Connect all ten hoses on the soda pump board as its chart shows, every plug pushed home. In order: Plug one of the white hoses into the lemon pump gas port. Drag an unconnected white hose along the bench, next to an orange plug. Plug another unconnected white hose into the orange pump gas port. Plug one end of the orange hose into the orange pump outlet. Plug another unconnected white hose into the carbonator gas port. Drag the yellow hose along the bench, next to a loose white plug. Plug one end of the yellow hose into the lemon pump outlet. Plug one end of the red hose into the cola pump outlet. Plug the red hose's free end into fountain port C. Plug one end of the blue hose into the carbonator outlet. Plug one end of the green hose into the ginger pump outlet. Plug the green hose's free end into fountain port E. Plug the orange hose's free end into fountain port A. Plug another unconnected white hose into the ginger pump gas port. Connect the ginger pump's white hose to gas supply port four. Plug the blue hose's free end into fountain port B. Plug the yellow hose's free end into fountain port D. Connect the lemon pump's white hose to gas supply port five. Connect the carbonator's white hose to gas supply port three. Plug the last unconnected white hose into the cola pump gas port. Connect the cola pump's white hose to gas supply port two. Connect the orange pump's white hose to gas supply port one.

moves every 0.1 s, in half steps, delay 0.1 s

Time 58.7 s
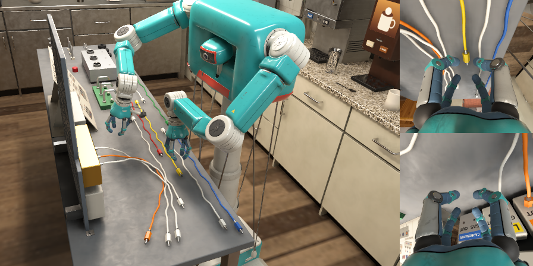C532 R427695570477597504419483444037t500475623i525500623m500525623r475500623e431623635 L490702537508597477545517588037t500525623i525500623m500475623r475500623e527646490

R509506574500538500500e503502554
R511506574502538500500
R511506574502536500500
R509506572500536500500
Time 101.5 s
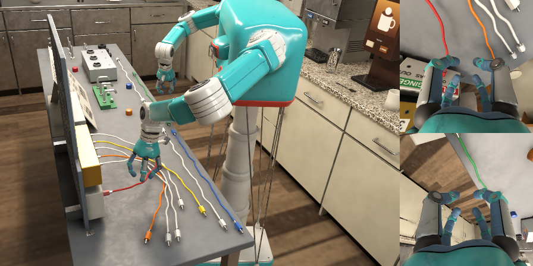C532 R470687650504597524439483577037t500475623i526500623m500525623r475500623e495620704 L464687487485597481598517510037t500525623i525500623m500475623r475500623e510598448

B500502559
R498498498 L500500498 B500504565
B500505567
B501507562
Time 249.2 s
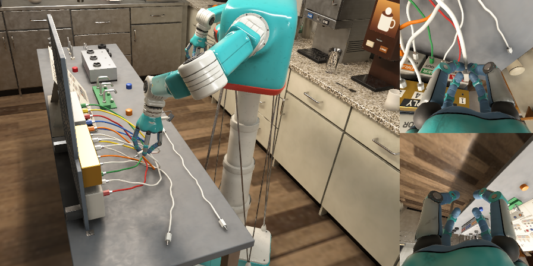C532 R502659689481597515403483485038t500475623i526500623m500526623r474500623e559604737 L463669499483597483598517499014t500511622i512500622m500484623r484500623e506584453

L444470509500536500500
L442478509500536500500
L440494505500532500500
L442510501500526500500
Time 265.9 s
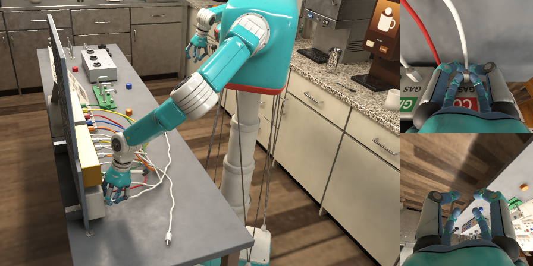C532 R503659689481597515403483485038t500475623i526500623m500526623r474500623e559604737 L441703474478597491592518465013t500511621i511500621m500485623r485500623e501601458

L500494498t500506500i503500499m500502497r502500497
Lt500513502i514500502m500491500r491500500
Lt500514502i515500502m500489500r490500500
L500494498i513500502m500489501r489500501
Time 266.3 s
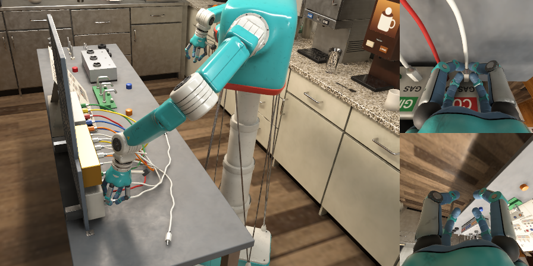C532 R502659689481597515403483485038t500475623i526500623m500526623r474500623e559604737 L441703474477597491592519465021t500517621i515500621m500483622r482500622e502600458

L508482502t500503501i505500501r495500501
L514464506i501500500m500494500r499500500
L526446512500502500500t500499500m500498500
L532428516500506500500m500501500
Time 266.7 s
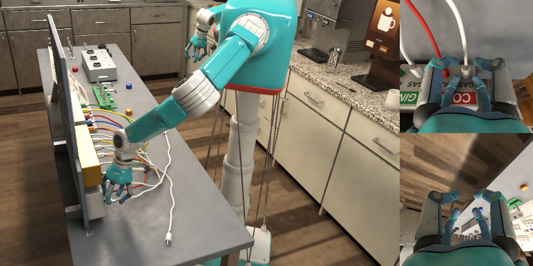C532 R502659689481597515403483485038t500475623i526500623m500526623r474500623e559604737 L442699474476597490592519465040t500526623i526500623m500473623r474500623e503597456

L522412512500514500500m500503500r501500500
L512402508500524498500
L506402520500532498500
L508410538502534500500
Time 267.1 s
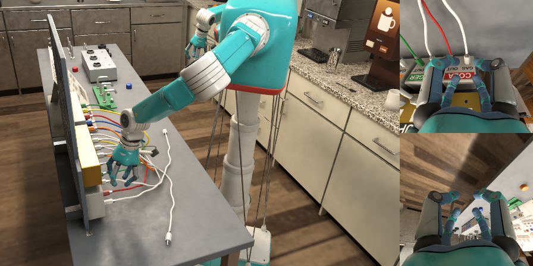C532 R502659689481597515403483485038t500475623i526500623m500526623r474500623e559604737 L447681476476597492587519455037t500525623i525500623m500474623r475500623e508582452

L513434564502534500500
L519458586500534498500
L519480598500534498500e480510506
L519492600500532500500e470524510
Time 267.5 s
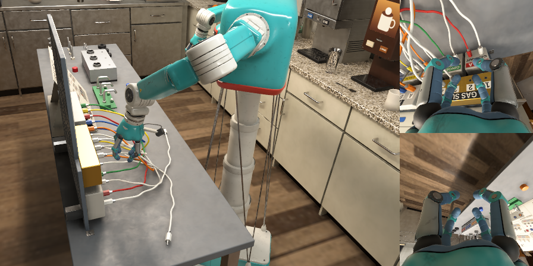C532 R503659689481597515403483485038t500475623i526500623m500526623r474500623e559604737 L450666490475597499573518434037t500525623i525500623m500475623r475500623e510573452

L519498602500532500500
L519502602500532500500
L521504600500532500500
L519504600500532500500
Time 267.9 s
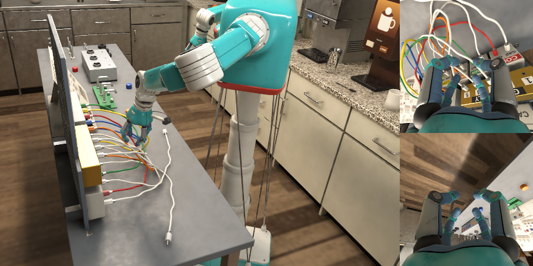C532 R502659689481597515403483485038t500475623i526500623m500526623r474500623e559604737 L455666512476597505555518418037t500525623i525500623m500475623r475500623e502581455

L519504600500532498500
L519502602502532500500
L521504602502532500500
L521504602500532500500
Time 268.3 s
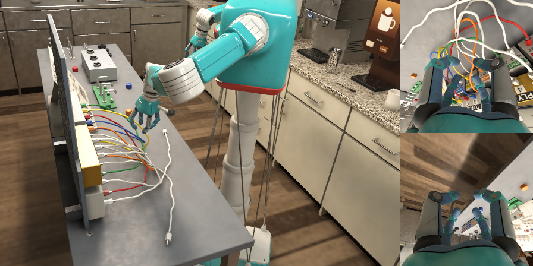C532 R502659689481597515403483485038t500475623i526500623m500526623r474500623e559604737 L459667537478597511530518406037t500525623i525500623m500475623r475500623e489596465

L521504600500532500500e443546569
L521506600500532500500e445540575
L519512600500530500500
L519518598500532500500
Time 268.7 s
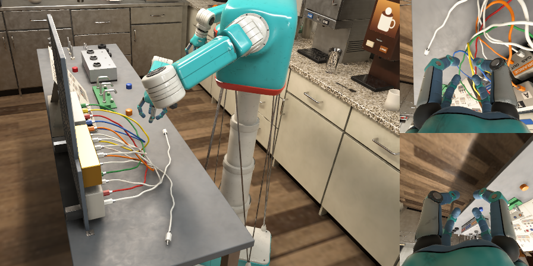C532 R502659689481597515403483485038t500475623i526500623m500526623r474500623e559604737 L464669556481597515510518402037t500525623i525500623m500475623r475500623e480604477

L521532592500532498500
L519542588500532500500
L517552586500532500500
L517558582500532500500
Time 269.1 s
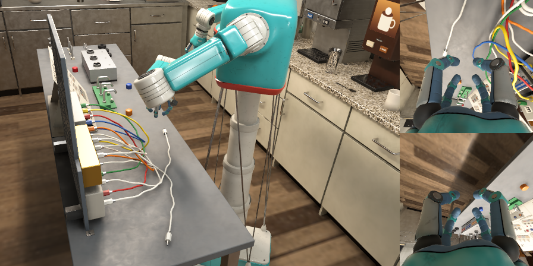C532 R502659689481597515403483485038t500475623i526500623m500526623r474500623e559604737 L468676577485597519486517402037t500525623i525500623m500475623r475500623e473613495

L517560578502532500500
L517562574502532500500
L515562560500530500500
L511560544500526500500
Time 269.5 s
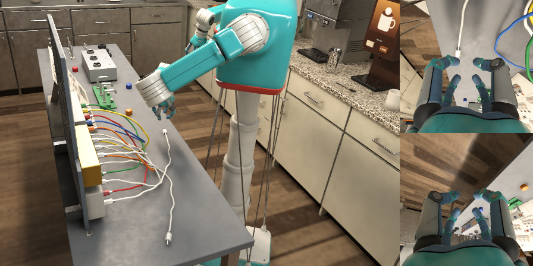C532 R502659689481597515403483485038t500475623i526500623m500526623r474500623e559604737 L471690594491597522463517409037t500525623i525500623m500475623r475500623e472622512

L506548522500518500500
L502534504500512500500
L502516498
hold
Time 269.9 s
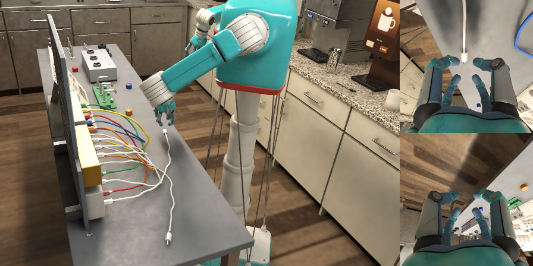C532 R502659689481597515403483485038t500475623i526500623m500526623r474500623e559604737 L473701600494597523450517415037t500525623i525500623m500475623r475500623e473626519

L502498500
hold
L500500498
L502512500
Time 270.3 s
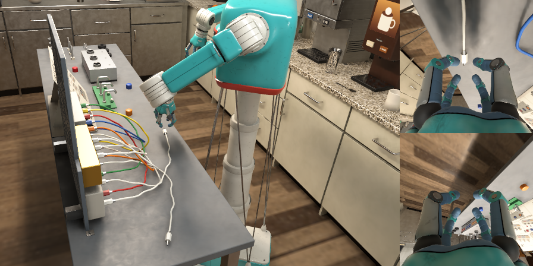C532 R502659689481597515403483485038t500475623i526500623m500526623r474500623e559604737 L473702600494597523449517415037t500525623i525500623m500475623r475500623e473626519

L506526504500502500500
L508538506
L508544504
L506540502
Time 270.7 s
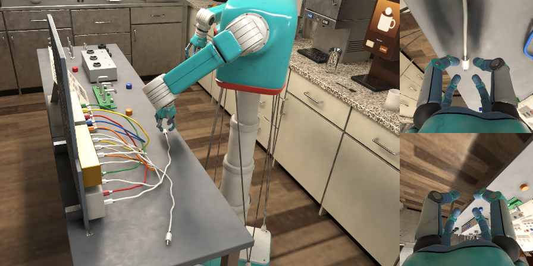C532 R502659689481597515403483485038t500475623i526500623m500526623r474500623e559604737 L474709601495597523449517416037t500525623i525500623m500475623r475500623e475629521

L502530502
L502524500
L502520500
hold
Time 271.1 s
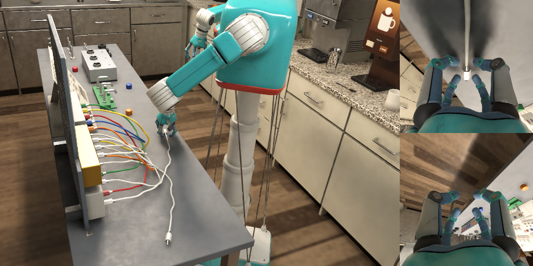C532 R502659689481597515403483485038t500475623i526500623m500526623r474500623e559604737 L474716601495597523449517416036t500524623i525500623m500475623r475500623e478632523

L502506498
Lt500497501i496500501m500505500r505500500
hold
Lt500497501i496500501m500505500r505500500
Lt500496500i496500500m500505500r505500500
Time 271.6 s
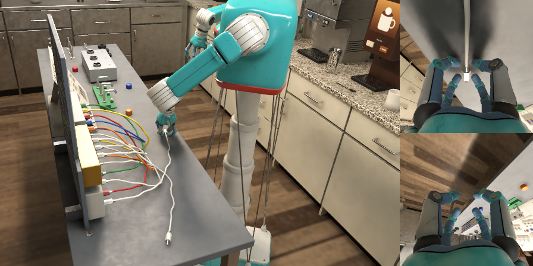C532 R502659689481597515403483485038t500475623i526500623m500526623r474500623e559604737 L474716601494597523449517416030t500521623i522500623m500478623r478500623e479633524

Lt500496500i495500500m500505500r505500500
Lt500496501m500505500r505500500
Lt500497501i496500501m500503500r501500500
Lt500497501i496500501m500500499
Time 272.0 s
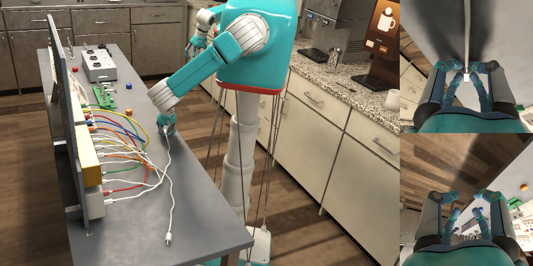C532 R502659689481597515403483485038t500475623i526500623m500526623r474500623e559604737 L474716601494597523449517416020t500515622i516500623m500482623r482500624e479633524

Lt500502500i496500500m500500499
Lt500496498i494500497m500509496r509500496
Lt500486492i480500488m500524488r524500487
Lt500477485i469500475m500534476r534500475
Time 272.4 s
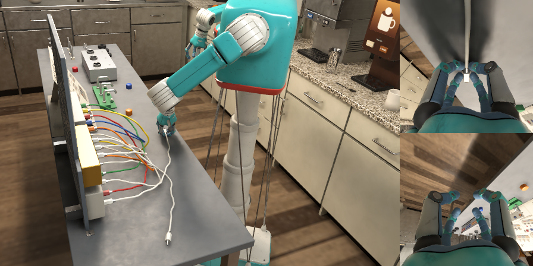C532 R502659689481597515403483485038t500475623i526500623m500526623r474500623e559604737 L474716601495597523449517416016t500513622i513500623m500484623r483500623e479633523

Lt500476483i467500472m500536472r536500472
hold
L500500498
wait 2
L500482498
L500460498500498500500
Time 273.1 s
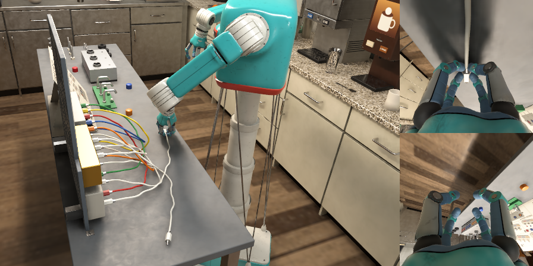C532 R502659689481597515403483485038t500475623i526500623m500526623r474500623e559604737 L474716601495597523449517416013t500511621i511500622m500485623r484500623e479633523

L498434500500492500500t500482489i474500481m500530480r530500480
L500418498500484500500t500484490i477500483m500527482r527500482e476470482
L498412486500474500500
L496416470500466500500t500483489i475500482m500529481r529500481
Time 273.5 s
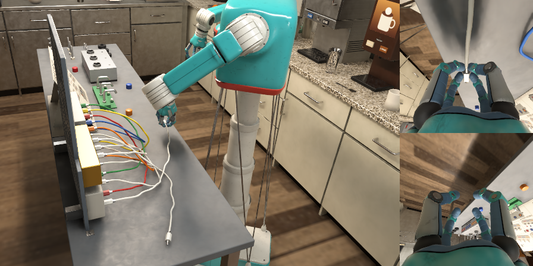C532 R502659689481597515403483485038t500475623i526500623m500526623r474500623e559604737 L474702600493597523456517412014t500512621i511500622m500485623r484500623e475628520

L491424452500462500500t500480487i472500478m500532477r532500477
L487432436500462500500t500478485i469500475m500534474r535500474
L485438426498462500500t500477484i468500473m500535472r536500472
L485442420498462500500
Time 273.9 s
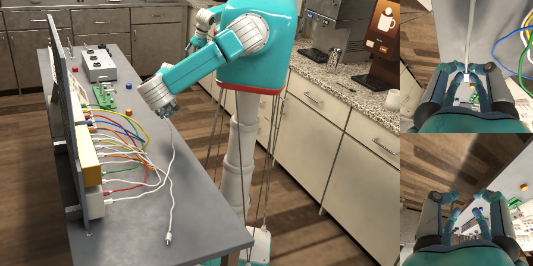C532 R502659689481597515403483485038t500475623i526500623m500526623r474500623e559604737 L471686589486597520482518403013t500511621i511500622m500485623r484500623e473623509

L485446420500464500500
L483448418500464500500
L483452414500462500500t500480486i471500477m500533475r533500475
L483460412500462500500t500484490i477500484m500527482r527500482
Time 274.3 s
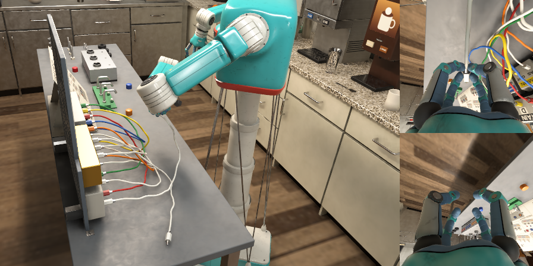C532 R502659689481597515403483485038t500475623i526500623m500526623r474500623e559604737 L467675571481597515510518402013t500511621i511500622m500485623r484500623e475616493

L483468410498462500500
L483474408498464500500
L481480406500464500500
L481486404500462500500
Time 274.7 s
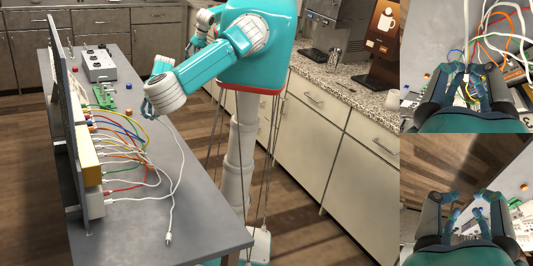C532 R502659689481597515403483485038t500475623i526500623m500526623r474500623e559604737 L463668551478597509537517409014t500512621i511500622m500485623r484500623e482608476

L481488404498462500500e543446439
L481488402498464500500
L479486402500462500500
L481488404500462500500
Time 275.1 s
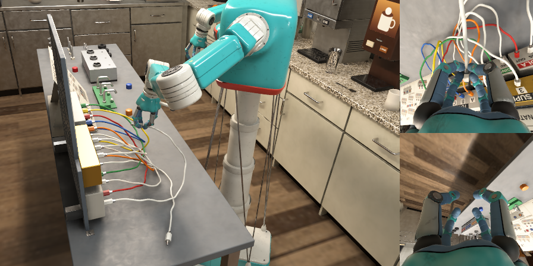C532 R502659689481597515403483485038t500475623i526500623m500526623r474500623e559604737 L458666530476597503561517423014t500512621i511500622m500485623r484500623e492597463

L481488402498462500500
L481488400498464500500
L479486402500464500500
L479490404500464500500
